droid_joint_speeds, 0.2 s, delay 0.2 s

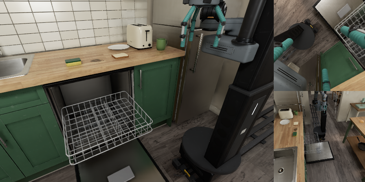R joints -55 -64 7 113 -19 70 100, 6 383 1099, 0 0 -100, 0 100 0, 128. Torso joints 823. Base. Camera -410 871 1233, 77 -39 -51, -47 -89 -2

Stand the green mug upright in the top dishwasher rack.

[0.50, 0.01, -0.31, 0.44, 0.04, -0.17, -0.41, 0.14, 0.000, 0.000, 0.000, 0.00]
